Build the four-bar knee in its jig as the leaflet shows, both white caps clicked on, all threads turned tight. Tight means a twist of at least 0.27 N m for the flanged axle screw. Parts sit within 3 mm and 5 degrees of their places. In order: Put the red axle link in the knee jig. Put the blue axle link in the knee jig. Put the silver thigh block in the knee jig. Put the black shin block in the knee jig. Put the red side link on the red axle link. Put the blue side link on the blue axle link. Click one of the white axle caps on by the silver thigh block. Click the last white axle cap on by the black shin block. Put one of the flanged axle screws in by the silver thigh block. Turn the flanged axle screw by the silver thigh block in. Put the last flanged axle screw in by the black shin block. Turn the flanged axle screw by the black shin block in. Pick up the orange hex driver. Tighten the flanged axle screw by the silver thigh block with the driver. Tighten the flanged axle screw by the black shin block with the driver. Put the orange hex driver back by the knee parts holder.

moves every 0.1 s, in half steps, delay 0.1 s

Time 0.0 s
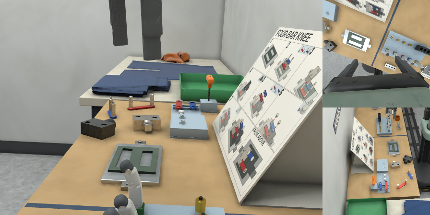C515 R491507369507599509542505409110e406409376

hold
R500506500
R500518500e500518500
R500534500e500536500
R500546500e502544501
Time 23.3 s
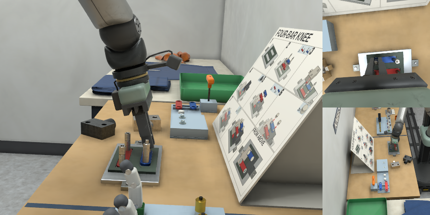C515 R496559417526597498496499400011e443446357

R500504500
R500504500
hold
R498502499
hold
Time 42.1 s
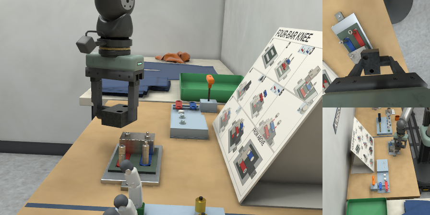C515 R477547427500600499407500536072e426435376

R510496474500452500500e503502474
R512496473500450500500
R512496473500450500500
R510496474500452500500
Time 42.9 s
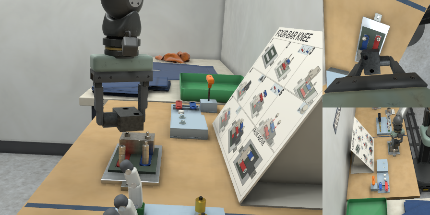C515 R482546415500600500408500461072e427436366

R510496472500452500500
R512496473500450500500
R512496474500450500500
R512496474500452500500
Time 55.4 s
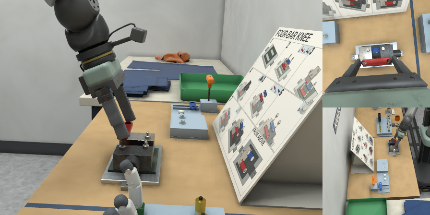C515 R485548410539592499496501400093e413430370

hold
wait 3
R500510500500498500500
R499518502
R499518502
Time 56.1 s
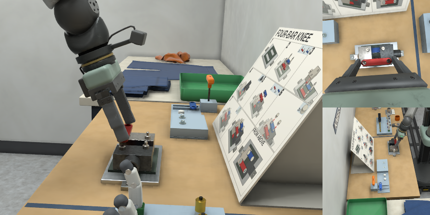C515 R485548410539592499497501400093e414430370

R498514499
R500510500
R500508500
hold
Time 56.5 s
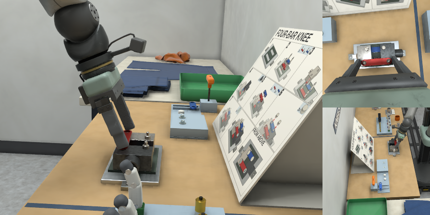C515 R485552410539592499497501400093e417431370

R500502500
hold
hold
hold
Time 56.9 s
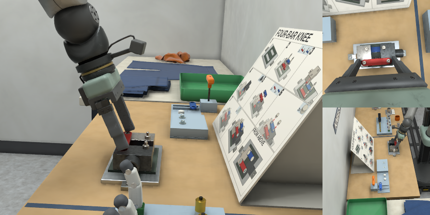C515 R485553410539592499497501400093e417431370

R500500500500500500510
R500500500500500500509
hold
hold
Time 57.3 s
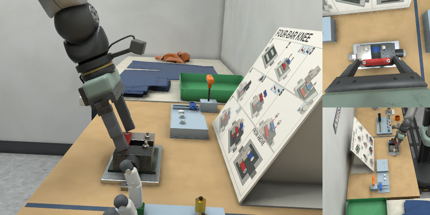C515 R485553410539592499497501400102e417431370

R500496500
R500488500
R504476508
R509464522
R519470547
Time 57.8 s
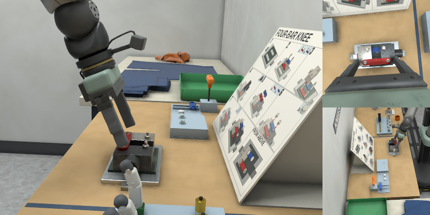C515 R485551410539592499497501400102e415430370

R532490576e561522503
R539504596501500498500e587534513
R540508600
R540508600499500497500
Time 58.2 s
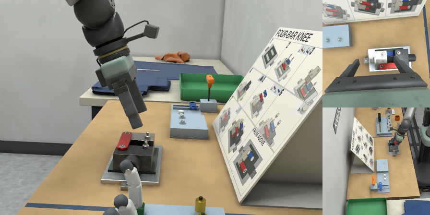C515 R492546426539592500497501400102e426435371

R540508600
R539508602501500498483
R540508600e563552553
R540508600501500498500e558556558
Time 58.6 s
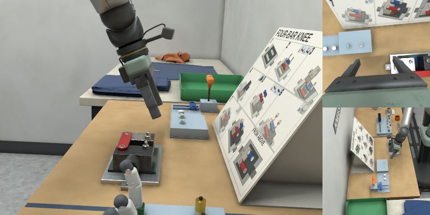C515 R500548449540591499497500400085e442444382

R540506600e549556565
R539506602501500496500e540558570
R540508600e533560572
R540508598e527566576
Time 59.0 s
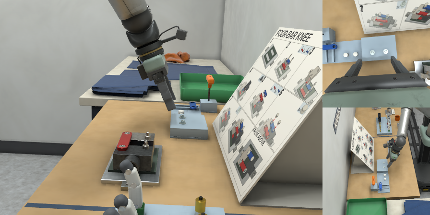C515 R509550471541591499497500400085e454457396

R540508600499500497500e521572580
R540508600
R542506601501498496500
R539506591
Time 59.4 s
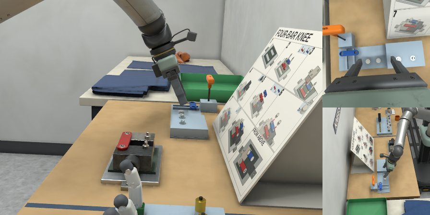C515 R517552491542591498496499400085e459474415

R532504576
R524504556
R518502539501500498500
R514500526
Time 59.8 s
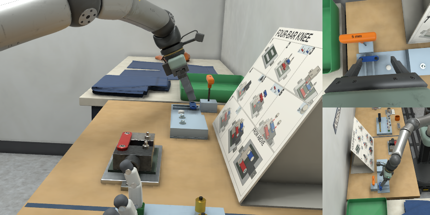C515 R524553509543590499497500400085e456491432

R508500518501500498500
R506500513
R504500508
R502500505
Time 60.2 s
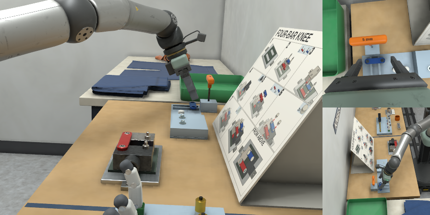C515 R527553514543590499497500400085e453499439

R502500505
R502502507
hold
hold
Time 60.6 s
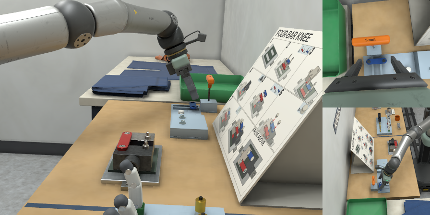C515 R527553516543590499497500400085e451502442

R501498498
hold
hold
hold
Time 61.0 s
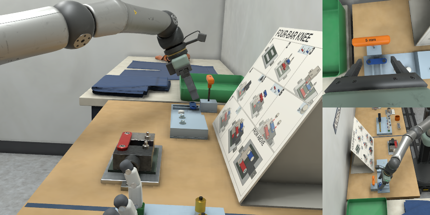C515 R527553516544590499497500400085e451501441

R500518500
R500534500
R500534500
R500524500
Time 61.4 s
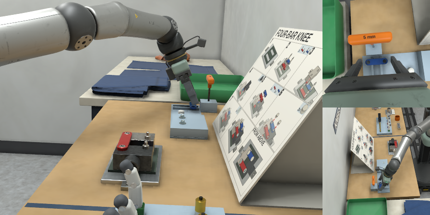C515 R527558516544590499497500400085e452502441

R500514500
hold
hold
R499500502500500500484
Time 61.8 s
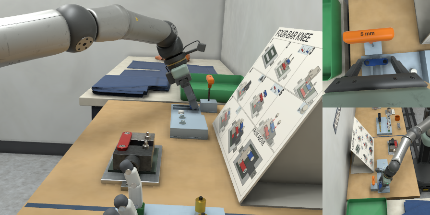C515 R527560516544590499497500400085e453503441

hold
hold
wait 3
R501490498
R499478497
